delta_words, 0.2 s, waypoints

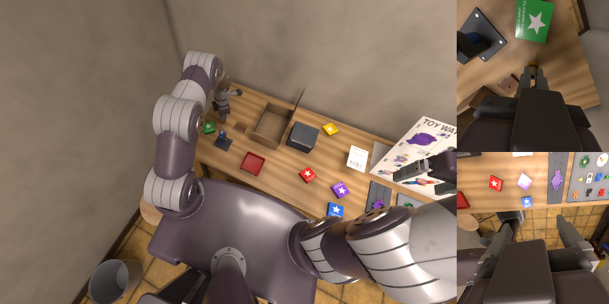R 510 479 137, 0 100 0, 94 0 -35, 94. L -28 772 569, 0 100 0, -28 0 96, 14. Base. Head 20 64. Camera 1630, 0 90 43, 100 0 0

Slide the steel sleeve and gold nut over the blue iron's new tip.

R right 0 tipaway 0 L left 1 up 44 away 1 tipaway 0 close 13 B500500500 E499500
